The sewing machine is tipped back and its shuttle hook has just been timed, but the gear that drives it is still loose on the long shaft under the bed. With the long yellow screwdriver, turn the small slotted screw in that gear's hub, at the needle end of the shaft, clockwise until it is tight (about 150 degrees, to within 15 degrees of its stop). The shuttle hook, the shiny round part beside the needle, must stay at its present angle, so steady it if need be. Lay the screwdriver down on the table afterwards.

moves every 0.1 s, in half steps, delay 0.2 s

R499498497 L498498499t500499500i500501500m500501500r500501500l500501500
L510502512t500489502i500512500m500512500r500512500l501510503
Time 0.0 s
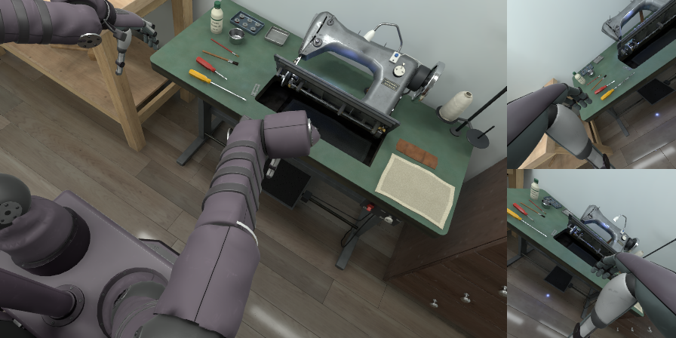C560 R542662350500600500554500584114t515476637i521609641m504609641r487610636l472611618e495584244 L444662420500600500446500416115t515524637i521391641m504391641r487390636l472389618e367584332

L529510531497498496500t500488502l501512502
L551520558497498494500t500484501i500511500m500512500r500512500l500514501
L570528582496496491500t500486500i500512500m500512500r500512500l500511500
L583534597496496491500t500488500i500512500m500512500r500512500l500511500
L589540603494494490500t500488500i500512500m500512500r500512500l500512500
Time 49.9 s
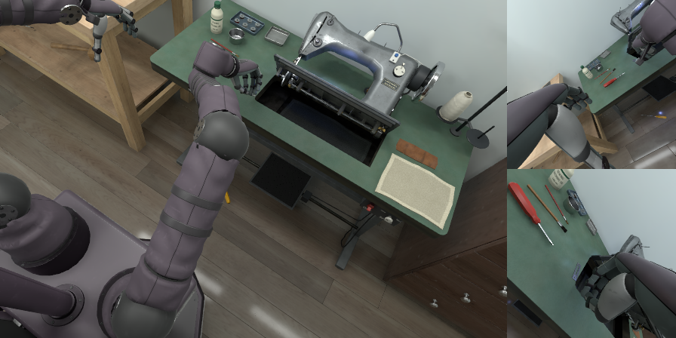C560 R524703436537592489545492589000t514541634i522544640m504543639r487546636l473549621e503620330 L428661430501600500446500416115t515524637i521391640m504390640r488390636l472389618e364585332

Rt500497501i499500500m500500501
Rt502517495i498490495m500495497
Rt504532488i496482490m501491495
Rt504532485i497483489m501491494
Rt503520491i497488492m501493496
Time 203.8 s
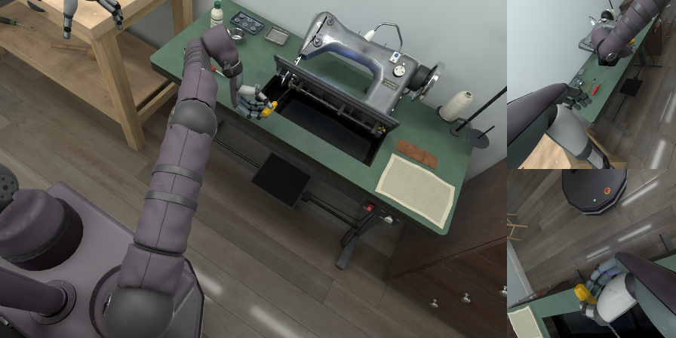C560 R539694410591531473463590476016t516525640i522556640m504555640r487551636l473553620e488633346 L414656436500600500412500452115t515525637i521391640m504390641r487390636l472391619e369573341

hold
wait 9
Rt498531489i498484493
hold
hold
hold
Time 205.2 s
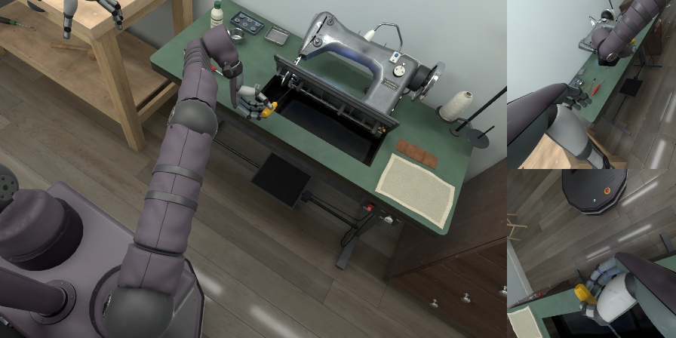C560 R538694410591531473463590476016t515525640i521556640m504555640r487551636l473553620e488633346 L414656436500600500412500452115t515525637i521391640m504390641r487390636l472391619e369573341

hold
hold
hold
hold
hold
R503498499
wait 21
R501494498
R500492500
hold
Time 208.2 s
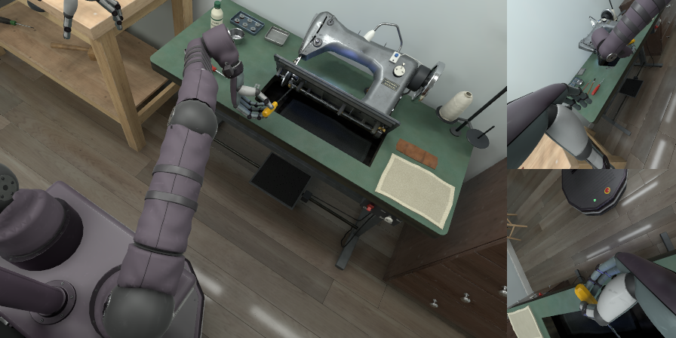C560 R539694410591531473463590476016t515525640i521556640m503555640r487551636l473553620e488633346 L414656436500600500412500452115t515525637i521391640m504390641r487390636l472391619e369573341

hold
hold
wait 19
R501500498
hold
hold
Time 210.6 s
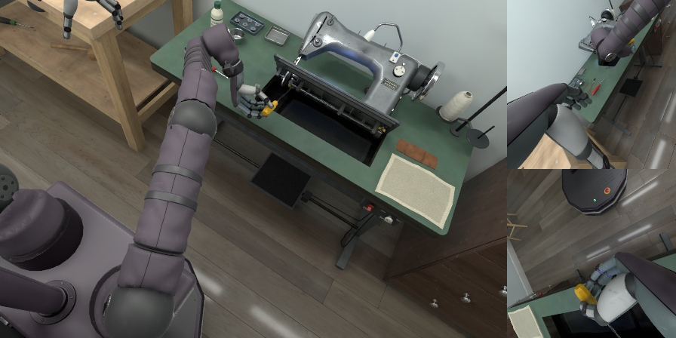C560 R539694411591531473463590476016t515525640i521556640m503555640r487551636l473553620e488634346 L414656436500600500412500452115t515525637i521391640m504390641r487390636l472391619e369573341

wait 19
R503498499
hold
hold
hold
hold
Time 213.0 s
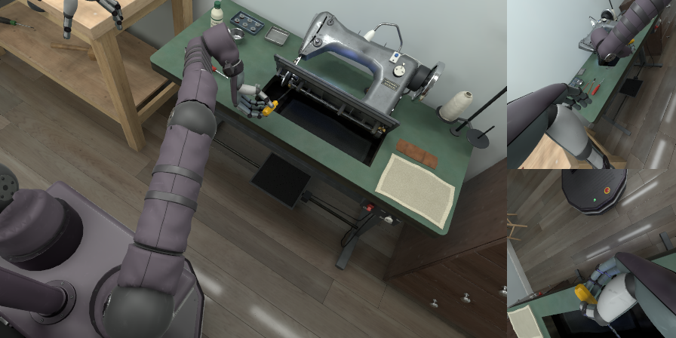C560 R539694411591531473463590476016t515525640i521556640m503555640r487551636l473553620e488635347 L414656436500600500412500452115t515525637i521391640m504390641r487390636l472391619e369573341

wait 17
R501500498
hold
R503500499
hold
R501498498
hold
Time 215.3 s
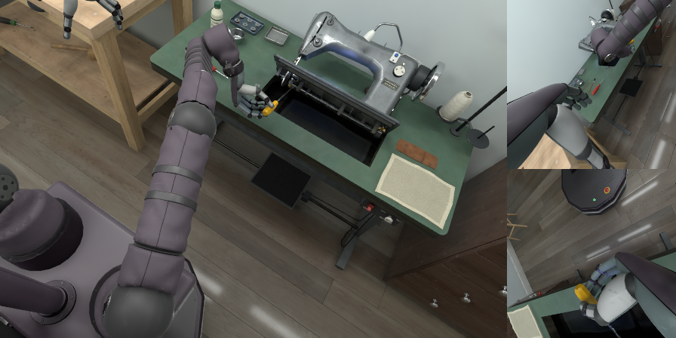C560 R539694412591531473463590476016t515525640i521556640m503555640r487551636l473553620e488636347 L414656436500600500412500452115t515525637i521391640m504390641r487390636l472391619e369573341

hold
hold
hold
hold
hold
hold
hold
hold
Rt497531489r501494497
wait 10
R503500499
hold
hold
hold
hold
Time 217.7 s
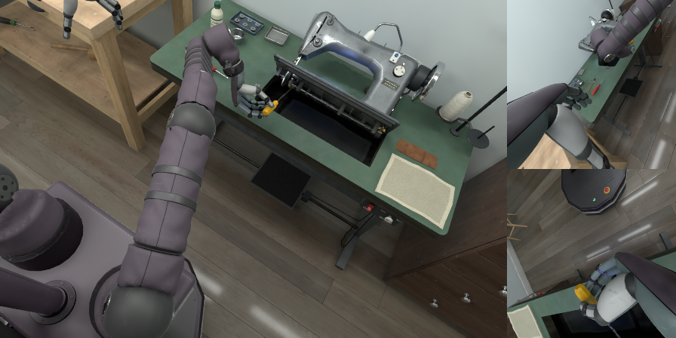C560 R539694412591531472463590476016t515525640i521556640m504555640r487551636l473553620e487637347 L414656436500600500412500452115t515525637i521391640m504390641r487390636l472391619e369573341

hold
hold
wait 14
R502496496
R503492495
hold
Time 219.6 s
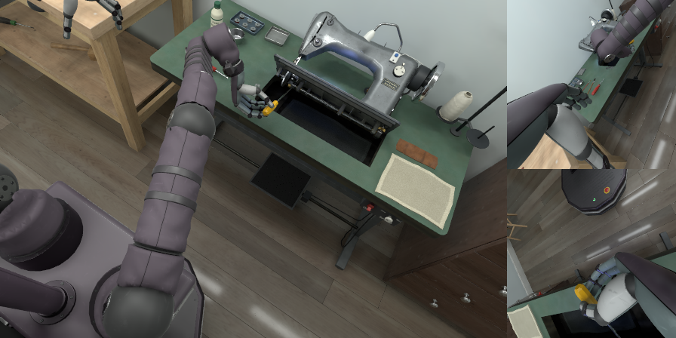C560 R539694412591531472463590476016t515525640i521556640m504555640r487551636l473553620e487637347 L414656436500600500412500452115t515525637i521391640m504390641r487390636l472391619e369573342

hold
hold
hold
hold
hold
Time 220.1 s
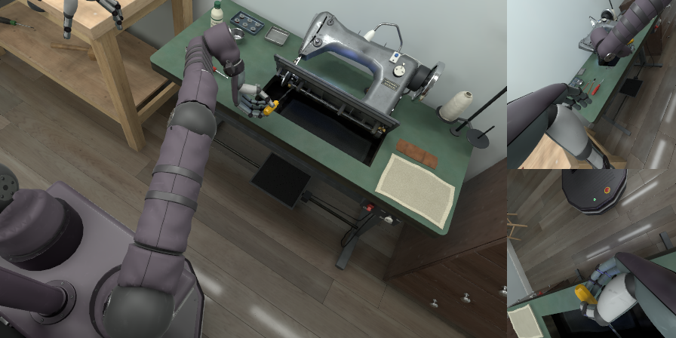C560 R539693411591531473463590476016t514525640i521556640m503555640r487551636l473553620e488635347 L414656436500600500412500452115t515525637i521391640m504390641r487390636l472391619e369573341

hold
hold
hold
hold
hold
Rt499531489m501487493r501495498
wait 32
Rt500532489i498483493
hold
hold
hold
hold
hold
hold
hold
hold
hold
hold
hold
hold
hold
hold
hold
hold
hold
hold
hold
hold
hold
hold
hold
R496498498
R496498500
R495498502
Ri499484493r501496499
hold
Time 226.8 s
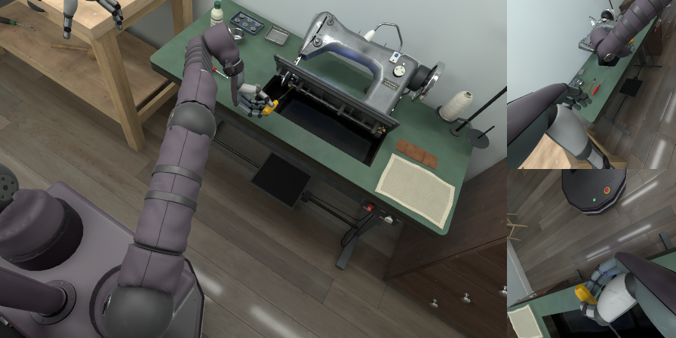C560 R539693412591531473463590476016t514525640i520556640m504555640r487551636l473553620e487636347 L414656436500600500412500452115t515525637i521391640m504390641r487390636l472391619e369573341

hold
hold
hold
hold
hold
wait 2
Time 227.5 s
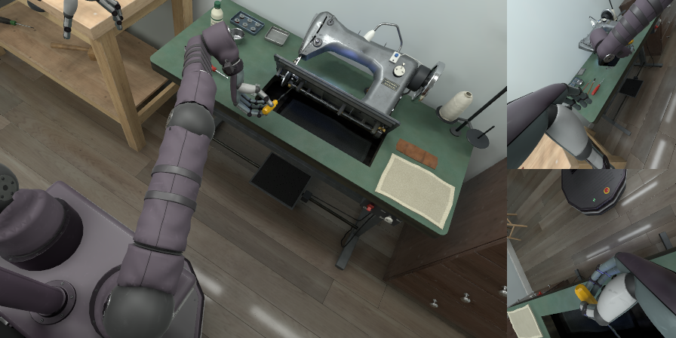C560 R539693412591531473463590476016t514525640i521556640m504555640r487551636l473553620e487637347 L414656436500600500412500452115t515525637i521391640m504390641r487390636l472391619e369573341

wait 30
R506490497503500511500
R513482498507500522500
R516480499513504532500
R513484500519510537500
R511488501522514536500
R509490500522514536500
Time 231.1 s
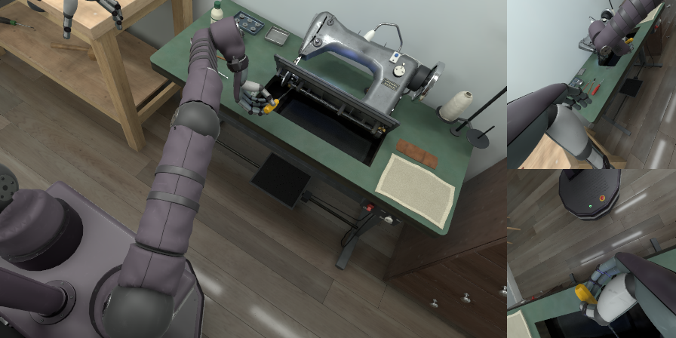C560 R540692412585545473450584482016t515525640i521556640m504555640r487551636l473553620e491634346 L414656436500600500412500452115t515525637i521391640m504390641r487390636l472391619e369573341

R509492500522514536500
R510492498523514534500
R510492498523514534500t500531489m501486492r501498499
R510492498523514534500
R510494498522516536500
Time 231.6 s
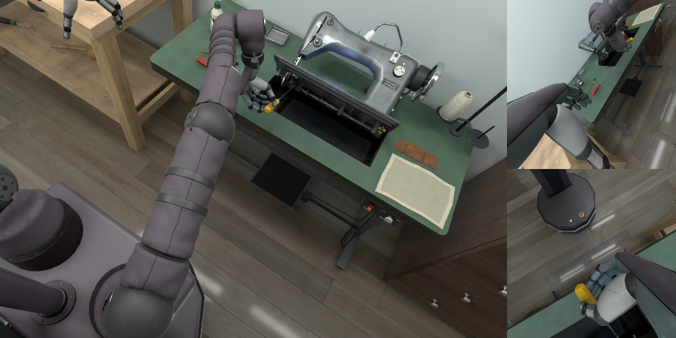C560 R540691412570566473431572497016t515525640i521556640m504555640r487551636l473553620e497630343 L414656436500600500412500452115t515525637i521391640m504390641r487390636l472391619e369573342

R510494498523516534500
R510494498523516534500
R510494498522514532500
R508496497515510523500
hold
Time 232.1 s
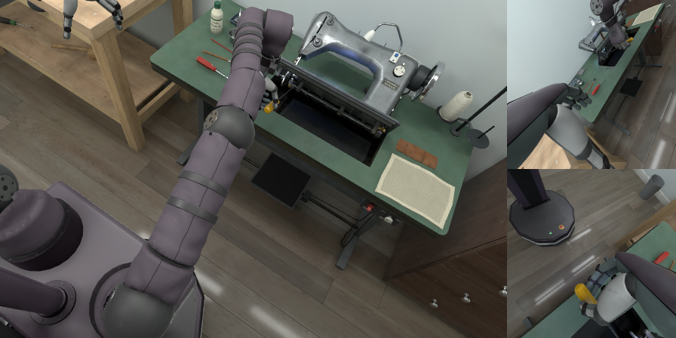C560 R541691412547585478415551516016t515525640i521556640m504555640r488551636l473553620e508625337 L414656436500600500412500452115t515525637i521391640m504390641r487390636l472391619e369573342

hold
hold
hold
hold
hold
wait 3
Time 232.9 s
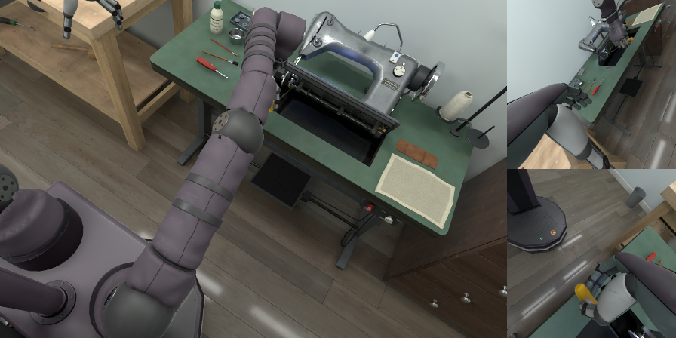C560 R541691412542589480413545520016t515525640i521556640m504555640r488551636l473553620e511625336 L414656436500600500412500452115t515525637i521391640m504390641r487390636l472391619e369573342

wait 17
Rt498531489r500498499
hold
hold
R505500498509506514500
R508500497516512526500
R513498498524518537500
R512498499524520540500
R512496499526520541500
R512498499526520541500
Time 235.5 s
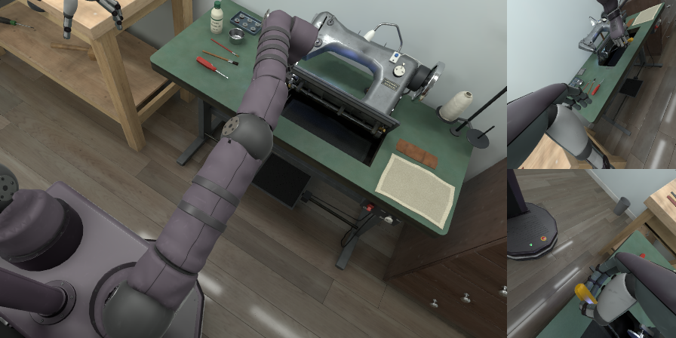C560 R541691412528595484409531528016t515525640i521556640m504555640r488551635l473553620e515624333 L414656436500600500412500452115t515525637i521391640m504390641r487390636l472391619e369573342

R512500499526522541500
R512500499526522541500
R512500499526522541500
R513502498525520538500
R512500499519516528500
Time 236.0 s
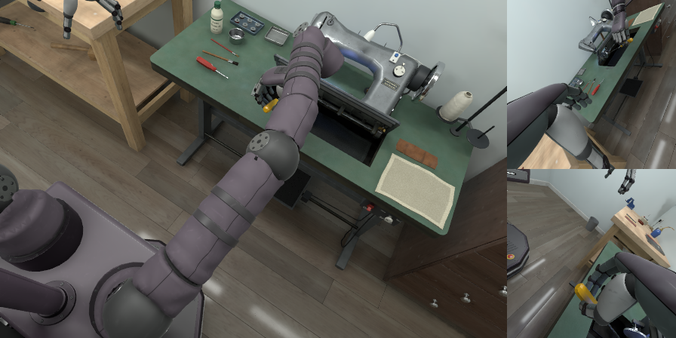C560 R540691413498600499410499544016t516525640i521556640m504555640r488551635l473553620e527624324 L414656436500600500412500452115t515525637i521391640m504390641r487390636l472391619e369573342

hold
R505502503506504505500
hold
hold
hold
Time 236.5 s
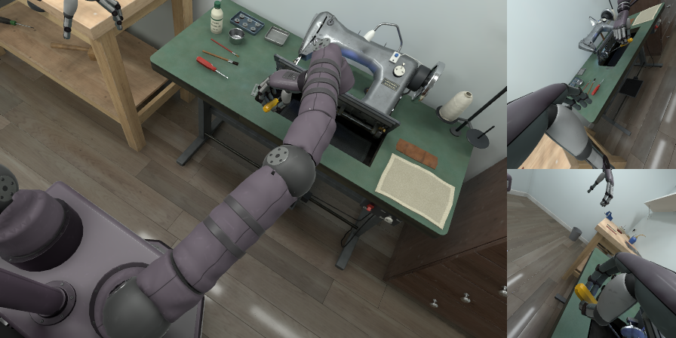C560 R540690413483598509415481550016t516525640i521556640m504555640r488551635l473553620e534625318 L414656436500600500412500452115t515525637i521391640m504390641r487390636l472391619e369573342

hold
Rt497531489r500499500
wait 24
R506502501506504505500
R509502500510508512500
R510502498513510518500
R510502498512510520500
R509502500510510519500
